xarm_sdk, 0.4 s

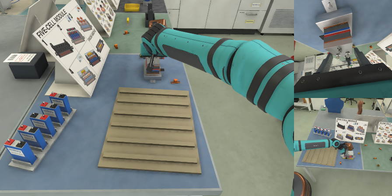R 275 -874 86, -9 -71 -70, 99 -12 0, 68. Base. Camera 424 -61 541, -12 -75 -65, -99 14 2
arm.set_servo_cartesian([274.8, -874.0, 86.5, -179.6, 46.0, 83.6])
arm.set_gripper_position(522)
base.move(0.0, 0.0, 0.0)

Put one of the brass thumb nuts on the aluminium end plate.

arm.set_servo_cartesian([281.9, -855.9, 129.1, -179.6, 40.1, 91.8])
arm.set_gripper_position(406)
